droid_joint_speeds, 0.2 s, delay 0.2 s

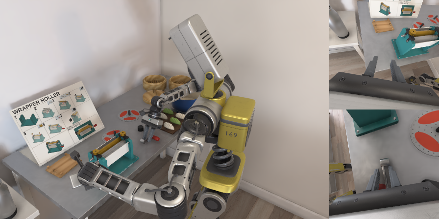R joints 55 48 -77 111 -106 57 -17, 403 -83 878, 10 50 -86, 97 -25 -3, 26. L joints 106 103 -110 110 -69 48 -39, 411 413 1020, 58 -41 -71, -58 -82 0, 36. Torso joints 454. Base. Camera -200 998 1794, 36 -78 -51, -91 -41 -1

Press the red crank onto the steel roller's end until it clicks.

[0.00, -0.01, 0.00, -0.01, 0.00, 0.00, -0.01, 1.00, 0.00, 0.00, 0.00, 0.00, 0.00, 0.00, 0.00, 0.67, 0.000, 0.000, 0.000, 0.00]
